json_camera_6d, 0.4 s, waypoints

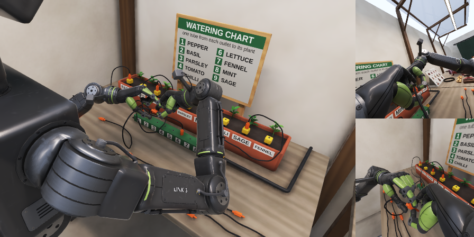R -75 -19 845, -71 65 29, -17 -55 82, 4, tips 17 29 107, 19 52 109, 7 45 63, -10 42 56, -22 41 51. L -84 -28 827, 74 68 5, -66 69 29, 22, tips 15 -21 125, 15 -73 126, 6 -43 74, -10 -40 66, -21 -39 60. Base. Camera 664, 8 -83 -56
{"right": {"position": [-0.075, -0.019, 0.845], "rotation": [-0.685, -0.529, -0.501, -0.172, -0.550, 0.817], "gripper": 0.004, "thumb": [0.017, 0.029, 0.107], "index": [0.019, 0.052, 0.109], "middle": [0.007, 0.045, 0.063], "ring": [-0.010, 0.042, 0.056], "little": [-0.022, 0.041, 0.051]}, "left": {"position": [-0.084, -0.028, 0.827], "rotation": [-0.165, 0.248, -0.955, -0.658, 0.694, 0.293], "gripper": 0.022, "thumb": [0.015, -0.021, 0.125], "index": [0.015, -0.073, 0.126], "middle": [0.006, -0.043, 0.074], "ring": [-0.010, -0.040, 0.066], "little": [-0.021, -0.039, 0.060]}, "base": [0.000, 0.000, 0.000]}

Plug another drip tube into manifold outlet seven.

{"right": {"position": [-0.075, -0.019, 0.845], "rotation": [-0.685, -0.529, -0.501, -0.172, -0.550, 0.817], "gripper": 0.000, "thumb": [0.017, 0.032, 0.105], "index": [0.022, 0.041, 0.101], "middle": [0.007, 0.045, 0.063], "ring": [-0.010, 0.043, 0.056], "little": [-0.022, 0.041, 0.051]}, "left": {"position": [-0.098, -0.059, 0.832], "rotation": [-0.223, 0.343, -0.912, -0.725, 0.567, 0.391], "gripper": 0.022, "thumb": [0.015, -0.021, 0.124], "index": [0.015, -0.073, 0.126], "middle": [0.006, -0.043, 0.074], "ring": [-0.010, -0.040, 0.066], "little": [-0.021, -0.039, 0.059]}, "base": [0.000, 0.000, 0.000]}
